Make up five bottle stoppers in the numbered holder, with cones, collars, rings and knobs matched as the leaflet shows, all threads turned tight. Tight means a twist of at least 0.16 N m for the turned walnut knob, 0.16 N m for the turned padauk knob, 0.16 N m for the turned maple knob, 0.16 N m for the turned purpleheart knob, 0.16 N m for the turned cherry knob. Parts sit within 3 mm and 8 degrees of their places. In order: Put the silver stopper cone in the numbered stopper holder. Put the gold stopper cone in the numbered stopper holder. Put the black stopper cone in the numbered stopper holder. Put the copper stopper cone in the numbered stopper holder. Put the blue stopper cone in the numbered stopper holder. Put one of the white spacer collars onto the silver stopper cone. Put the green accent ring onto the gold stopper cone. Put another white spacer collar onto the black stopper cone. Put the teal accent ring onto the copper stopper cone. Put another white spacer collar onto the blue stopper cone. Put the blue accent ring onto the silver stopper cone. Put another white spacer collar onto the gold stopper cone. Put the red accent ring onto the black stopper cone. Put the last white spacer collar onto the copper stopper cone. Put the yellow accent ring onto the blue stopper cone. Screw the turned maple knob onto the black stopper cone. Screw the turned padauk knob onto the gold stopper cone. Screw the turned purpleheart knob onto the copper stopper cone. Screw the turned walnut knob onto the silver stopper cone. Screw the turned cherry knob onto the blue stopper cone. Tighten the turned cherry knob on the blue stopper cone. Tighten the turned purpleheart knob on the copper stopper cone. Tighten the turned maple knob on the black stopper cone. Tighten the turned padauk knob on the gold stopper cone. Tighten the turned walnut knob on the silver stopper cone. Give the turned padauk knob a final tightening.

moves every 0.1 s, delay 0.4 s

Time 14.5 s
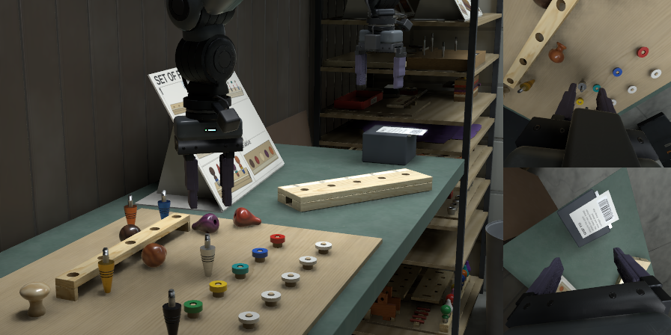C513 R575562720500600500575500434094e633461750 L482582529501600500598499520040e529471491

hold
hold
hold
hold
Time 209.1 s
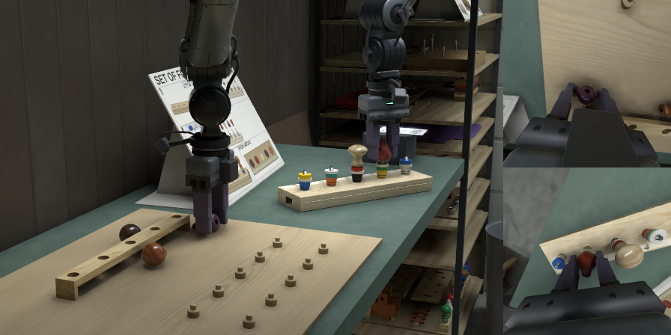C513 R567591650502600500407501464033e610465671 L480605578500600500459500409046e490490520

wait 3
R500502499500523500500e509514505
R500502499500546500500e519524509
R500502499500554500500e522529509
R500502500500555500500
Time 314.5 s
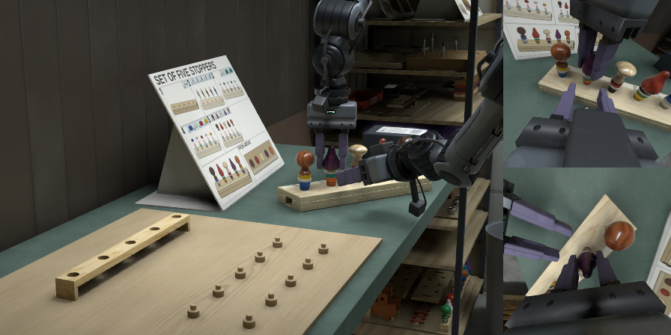C513 R538592635500600500402500519034e576474677 L546595625442536573578500562043e589531509

R500503500500548500500
R500503500500548500500
R500503500500548500500
R500503500500548500500
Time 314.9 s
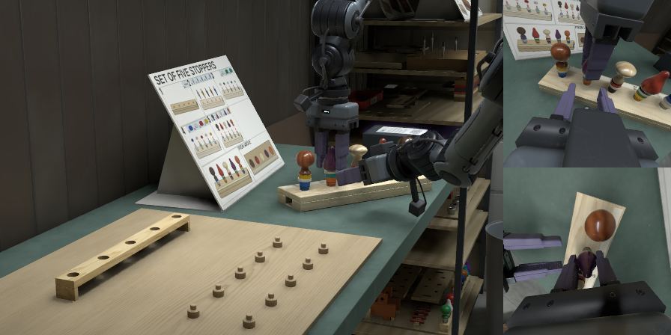C513 R538592635500600500425500566034e577479680 L546595625442536573578500562043e589531509

R500503500500549500500
R500503500500549500500e504511503
R500503500500548500500
R500503500500548500500
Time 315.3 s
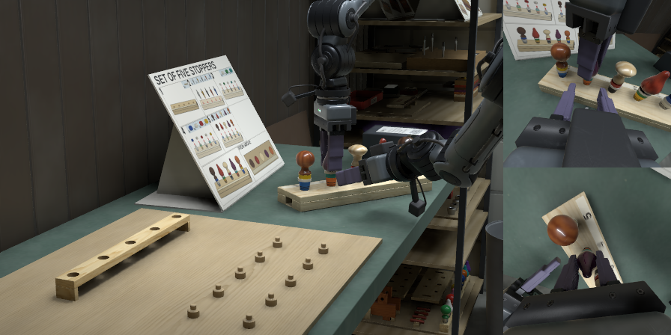C513 R538592635500600500488500599034e579486683 L546595625442536573578500562043e589531509

R500503500500548500500
R500503500500549500500
R500503500500548500500
R500502500500545500500
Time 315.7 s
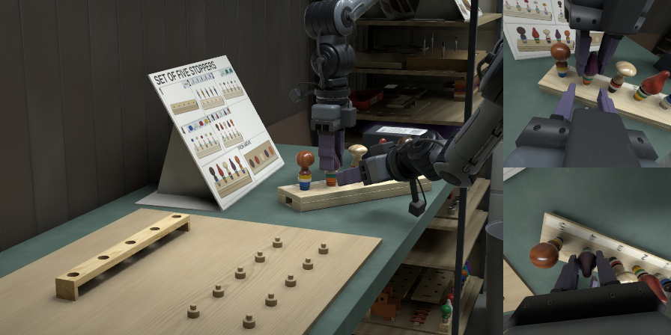C513 R538592635500600500558500582034e581491684 L546595625442536573578500562043e589532509

R500496500500528500500e500498502
R499490500500510500500e496487502 L499500501
R499486500e496485503 L495500505500501500500
R500488500e497488503 L492500510
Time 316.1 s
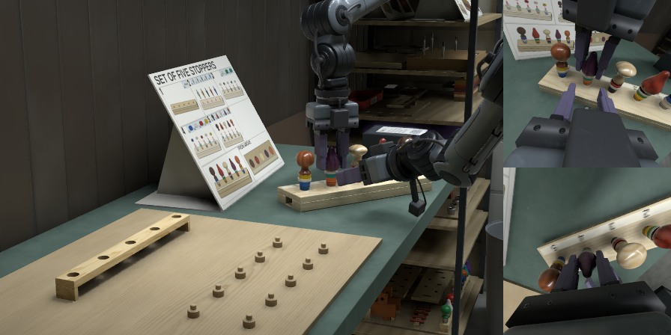C513 R538592635501600500597499523034e583497685 L546595625442536573578500562043e589531509

R500493500e498493501 L489500514
R500497501 L489500516
L488500514
L490500513
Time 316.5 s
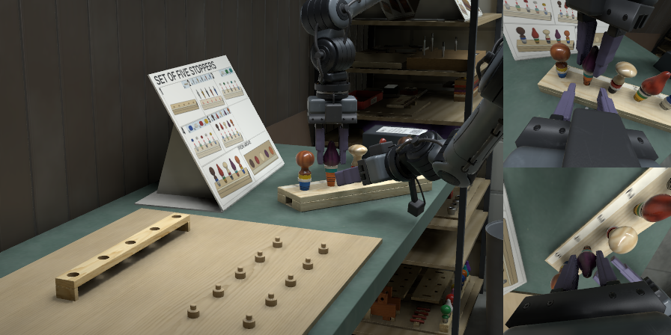C513 R538589635500600500600500498034e583494686 L545595626443536574579500561043e588531510

L492500511
L493499509500500500460
L496499506500501500460
L498500502500500500460
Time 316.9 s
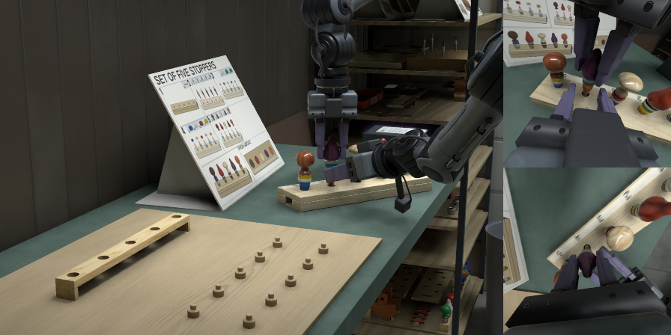C513 R538587635501600500600499498034e582492686 L540595632443536574579500561043e586532516

hold
L501500499500500500464
R500500500 L500500500
hold
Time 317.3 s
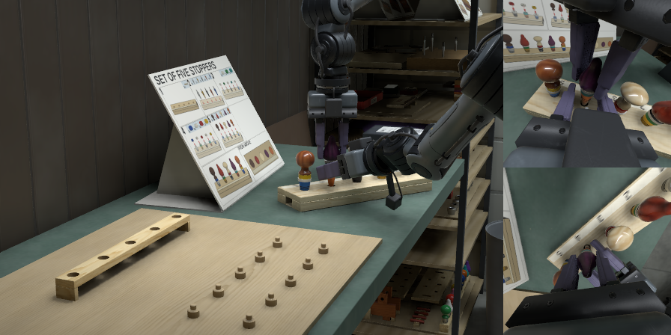C513 R538587635501600500600499498034e582492686 L537595636443536574579500561043e585532519

L500500500
hold
hold
hold
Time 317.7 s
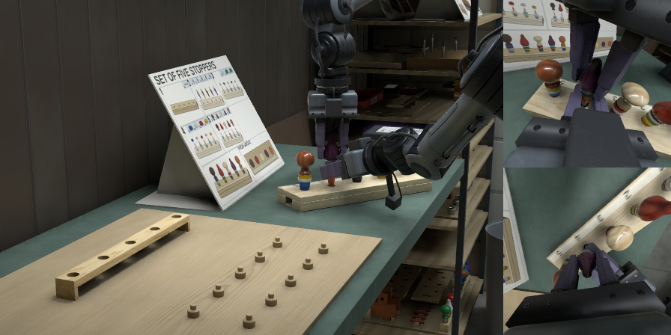C513 R538587635500600500600500498034e582492686 L537595636443536574579500561022e585533519

hold
R500500500500517500500e499497500
R500500500500534500500
R499500500500539500500e500500500
R500500500500539500500e499497500
R499499500500540500500
R500500500500537500500e499499500
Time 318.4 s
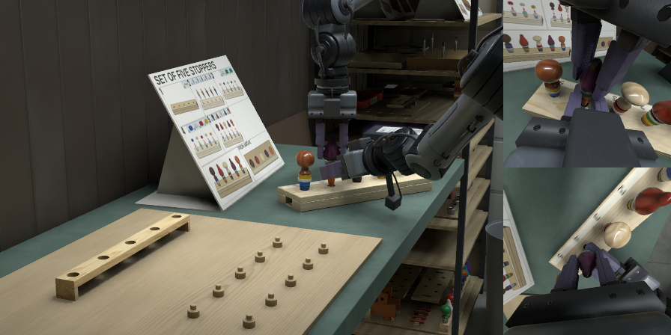C513 R538587635500600500598500480034e582491686 L537595636443535574580500561022e585533519

R500500500500523500500
R499499500500509500500
R500500501
hold
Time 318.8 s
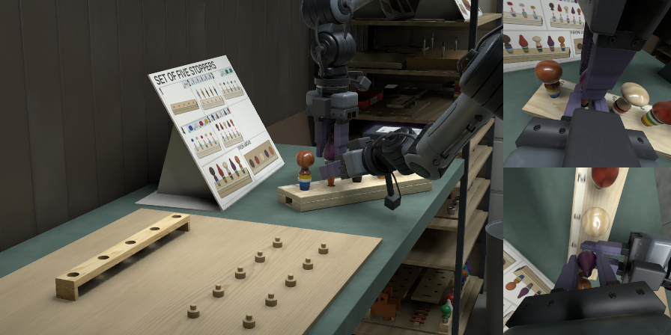C513 R538587635500600500566499425034e582491687 L537595636444536575580500560022e585532519

R500500500500504500500
R500500500500519500500
R500500500500534500500e500500500
R500500500500541500500e499496500
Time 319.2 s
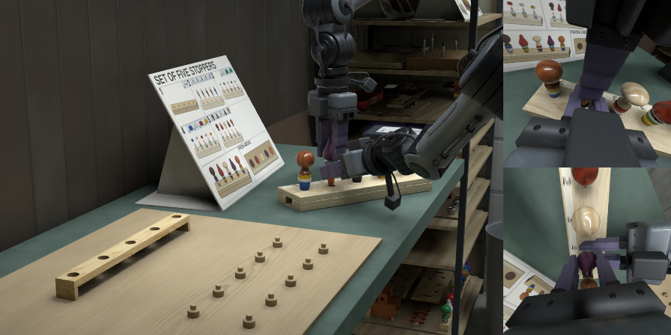C513 R538587635500600499561499420034e582491687 L537595636444536575580500560022e585532519

R499499500501542500500 L500499500500499500500
R500500500500543499500
R500500500500540500500
R500500501500525500500
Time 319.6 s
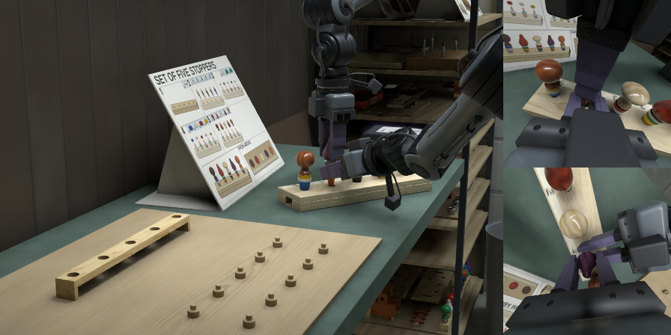C513 R538587635500600499523499403034e582491687 L537595636444535575580500560023e585532519

hold
L499500500
hold
hold
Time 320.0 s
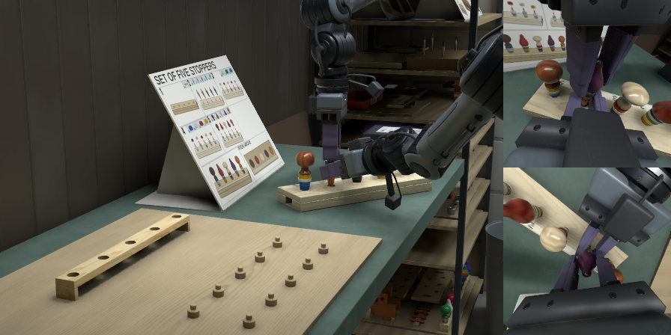C513 R538587635500600500472500404034e583494687 L537595636444536574580500560023e585532519

L500500500500499500520
hold
hold
hold
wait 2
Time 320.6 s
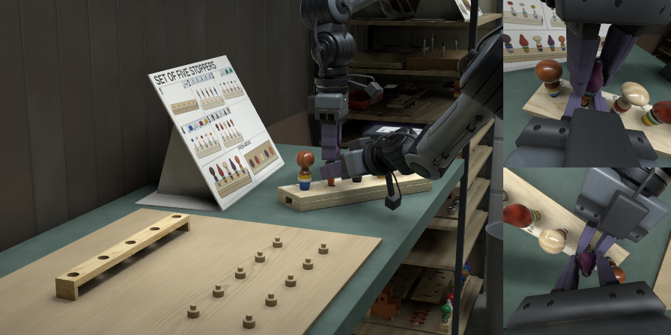C513 R538587635500600500470500405033e583495687 L537595636443536574579500561023e585532519

L501500499
R500500500500499500500 L505500493
L510500486
L514500481
L517500479
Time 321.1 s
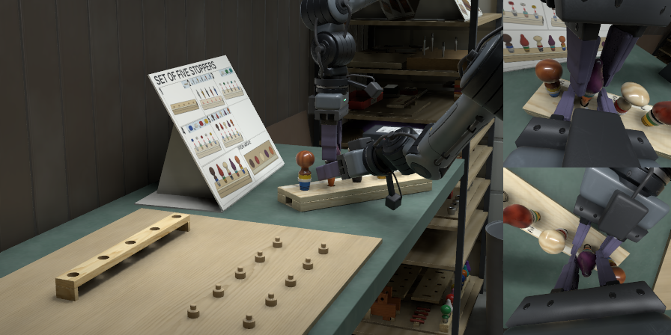C513 R538587635500600499469500405033e583495687 L537595636443536574579500561043e585533519

L515500481
L511500487
L505500494
hold
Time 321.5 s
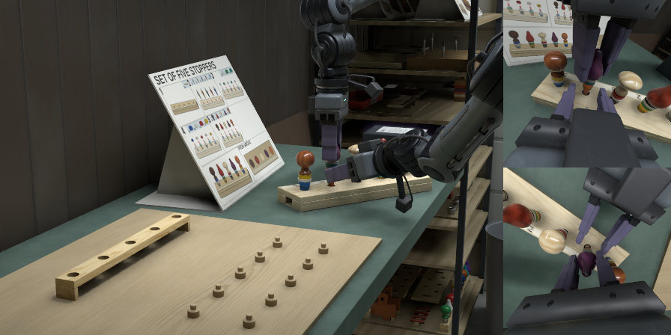C513 R538587635500600499470500405033e583495687 L542595630443536574579500561043e587532514

hold
R499506499
R499512499500500500511
R500513499
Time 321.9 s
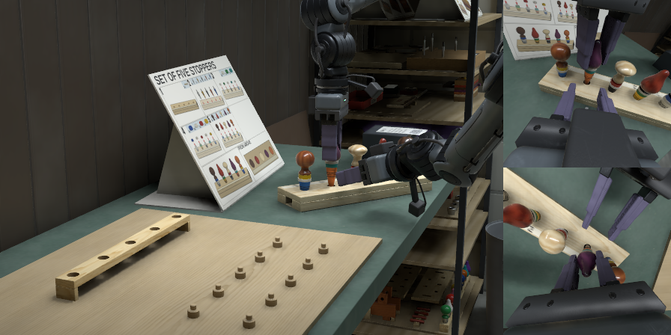C513 R538587635500600499470500405033e583495687 L546595625443536574579500561043e590532508

R500510500
R499505499
hold
hold
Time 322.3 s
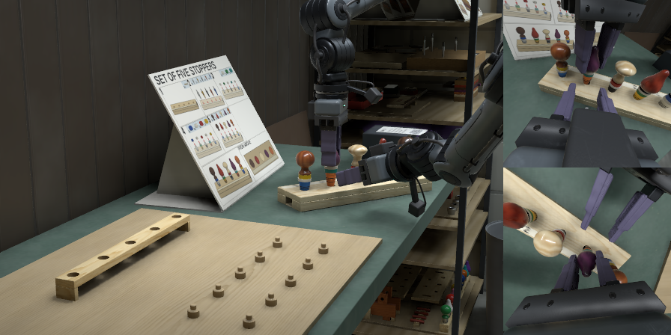C513 R538590635501600500470500405033e583496686 L546595625443536574579500561043e590532508

hold
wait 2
R500490500 L508500504e499500502
R501479501500499500500 L517500509
R503473503500495500500e497481511 L524499514
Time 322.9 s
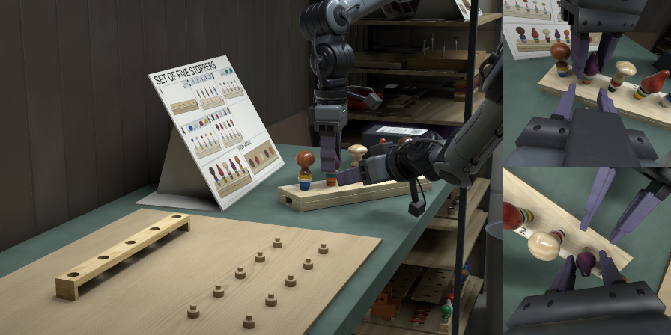C513 R538592634500600499470500405044e584498685 L546595625443536574579500561043e590532508

R507473504500488500504e495473512 L528500515
R506482503500471500500e496474509 L523500513
R503493502500456500500e494475501 L516500509
R503498501500449500500e494477498 L508499504
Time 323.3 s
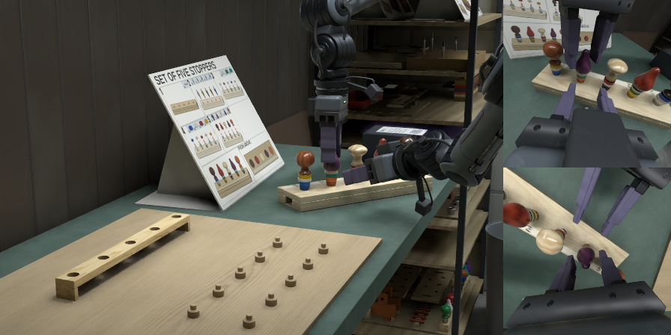C513 R538586635500600499472499404044e583496686 L551595627443536574579500561043e590532510

R503497501500447500500
R503498502500447500500 L500500500
R502498502500447500500
R503499502500447500500
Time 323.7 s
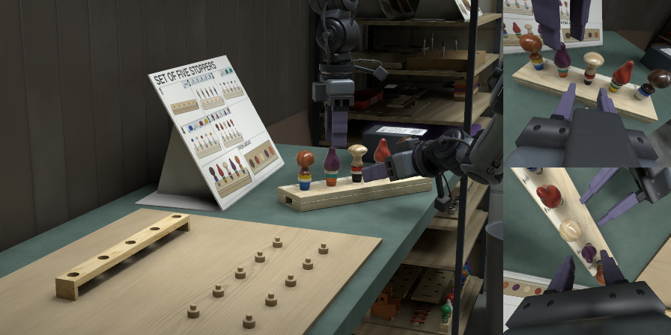C513 R540580636500600500522500402048e581484690 L560595632443536574579500561043e593536513

R503499502500447500500
R504499501500447500500
R503498502500447500500
R503498502499447500500e497483497
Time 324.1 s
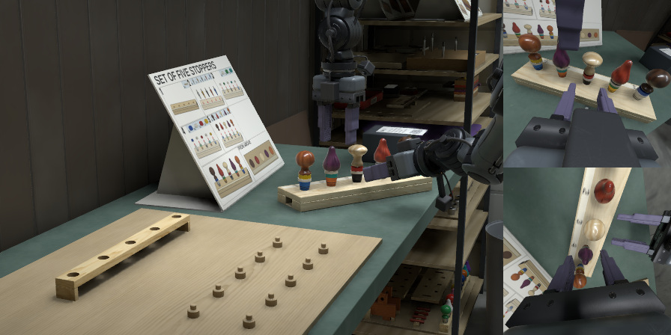C513 R542579637500600500591500459048e580476690 L560595632443536574579500561043e594536513

R504499502499448500500
R504500502500447501500
R504500502500447500500e498484495
R504499502500447500500e498482492
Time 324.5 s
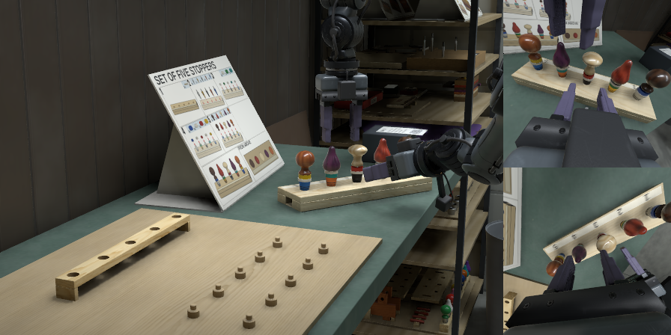C513 R543579637500600500596500529048e579472689 L560595632443536574579500561043e594536513

R504499502499447500500e500490498 L500500500
R504500502499447500500e501498502
R505500503500447500500e501499504
R504500502500447501500e501499503
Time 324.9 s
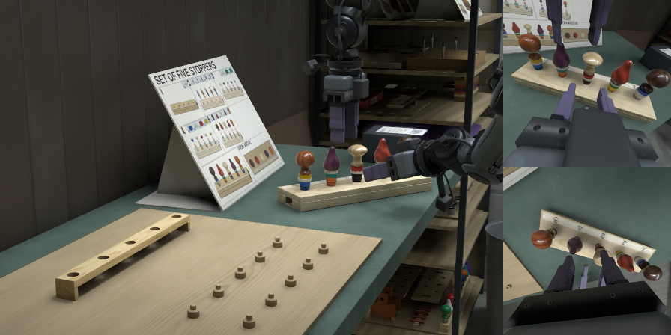C513 R545578638500600500545500589048e579465687 L560595632443536574579500561043e594537513

R504501502499447500500e502502506
R504500503499447500500e502501505
R504499502500447500500e501498503
R504499502500447501500e502500505
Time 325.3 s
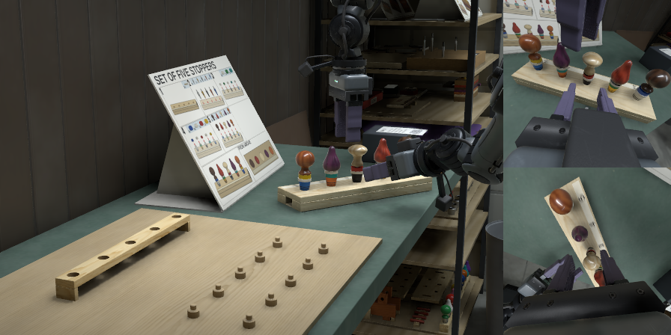C513 R547578639500600500465500594048e579462687 L560594632443536574579500561043e594536514

R505500502500447500500e501499503
R505500503500447500500e501498503
R503500502499447500500e502500505
R505501503500448500500e501499502
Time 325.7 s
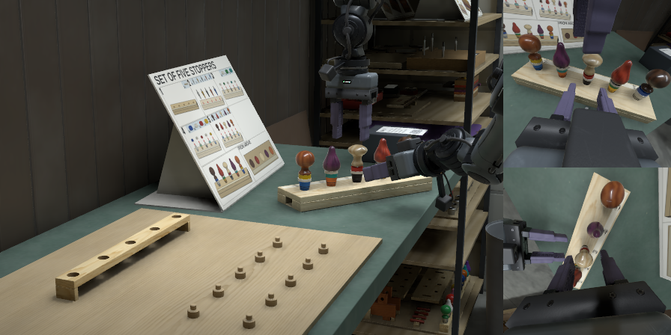C513 R549578640500600500408500539048e579461689 L560594632443536574579500561043e594536513

R504499502500450500500e500493499
R502500501500457500500e499491496
R503502502500465500500
R502501501500475500500
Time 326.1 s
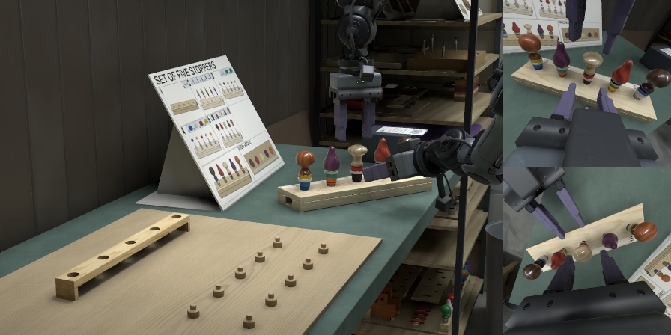C513 R551578641500600500408500460048e580461691 L560595632443536574579500561043e594537513

R502503501500485500500
R501502500500493500500
hold
hold
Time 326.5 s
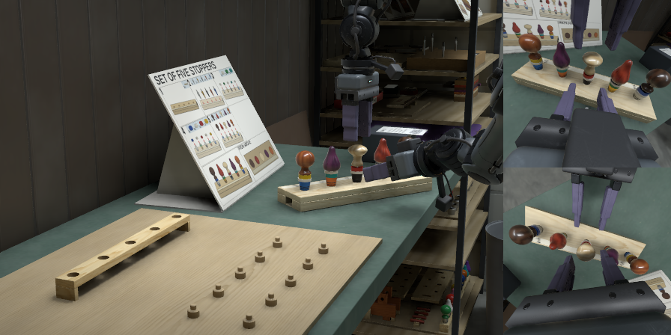C513 R552579642500600500448500415048e580458689 L560595632443536574579500561043e594536513

R499508501
R499516501500501500460
R500518500500500500460
R501515499500500500460
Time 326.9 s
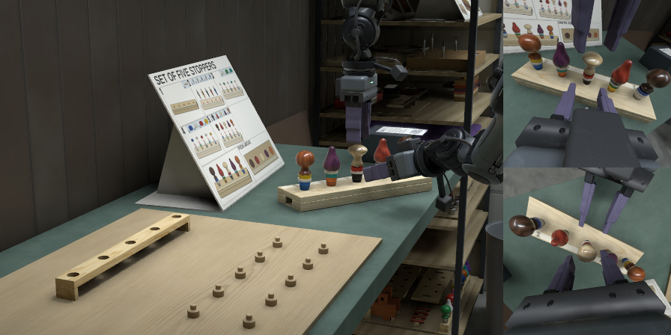C513 R552579642500600500457500410048e579458688 L560595632443536574579500561043e594536513

R500509500
hold
R500500500500500500461
hold
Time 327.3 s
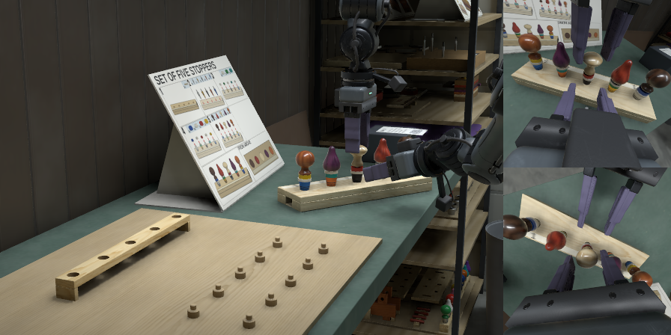C513 R552585642500600500456500410048e579462687 L560595632443536574579500561043e594536513

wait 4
R500501500500523500500
R500502500500546500500
R500502500500553500500
R500502500500554500500e507525516
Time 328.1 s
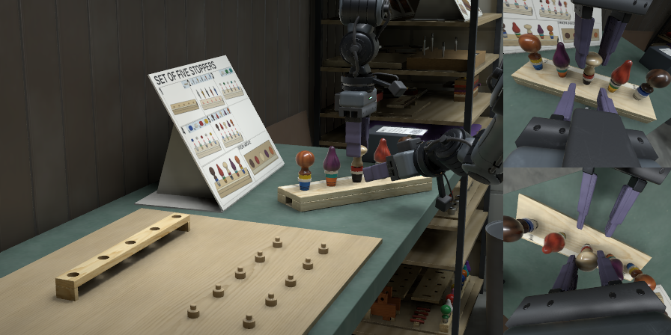C513 R552587642500600500456500410038e578463687 L560595632443536574579500561043e594536513

R500502500500555500500
R500502500500555501500
R500502500500555500500
R499502500500555500500
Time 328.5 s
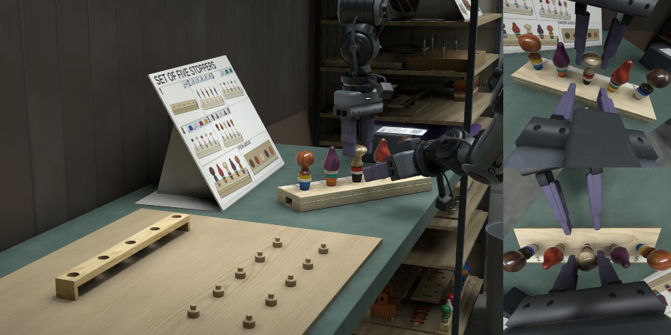C513 R552587642500600500416500446038e580468690 L560595632443536574579500561043e594536513

R499502500500554500500
R499502500500554501500
R499502500500555501500
R499502500500555500500e503509502
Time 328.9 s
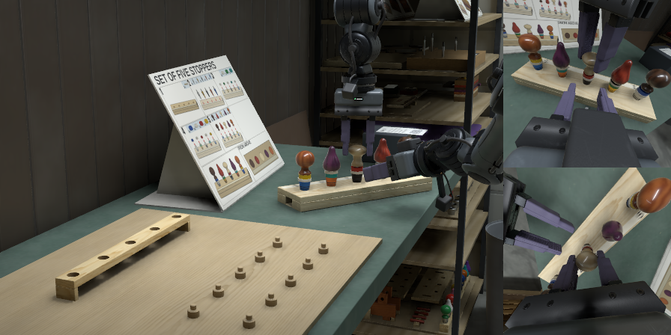C513 R552587642501600500403501526038e583477696 L560595632443536574579500561043e594536513

R499502500500555500500
R500502500501555500500
R500502500501554500500
R500502500500554500500
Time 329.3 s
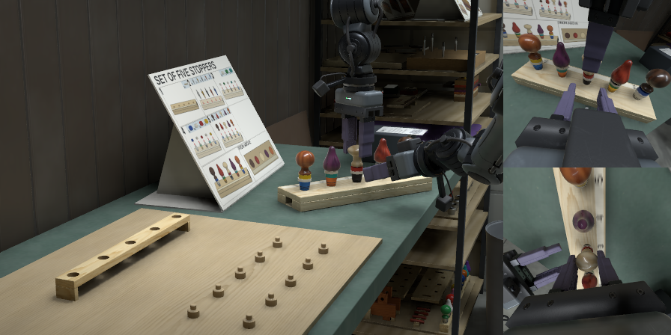C513 R552587642500600500454501589038e585484699 L560595632443536574579500561043e594536513

R500502501500555500500e504509502
R500502500500555500500e501503501
R500502500500554500500e499498500
R500502500500554500500
